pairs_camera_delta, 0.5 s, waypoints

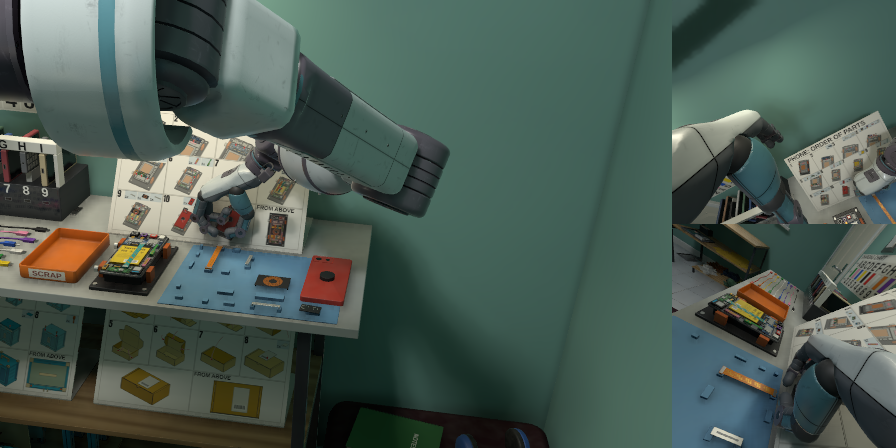R -239 26 1522, -7 90 42, -97 -16 17, 2, tips 24 42 133, 27 75 135, 9 54 93. L -356 -420 1313, -7 91 42, -2 42 -91, 119, tips 22 14 152, 30 -130 154, 6 -130 154. Camera 707, 7 -90 -42

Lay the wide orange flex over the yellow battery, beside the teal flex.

R: position x=-3 y=+17 z=+1 rotation rx=+0.0 ry=-0.4 rz=-0.2 grip=+1 thumb thumb_x=+0 thumb_y=+0 thumb_z=+0 index index_x=-1 index_y=+1 index_z=+0 middle middle_x=+0 middle_y=+0 middle_z=+0 | L: position x=+0 y=+0 z=+0
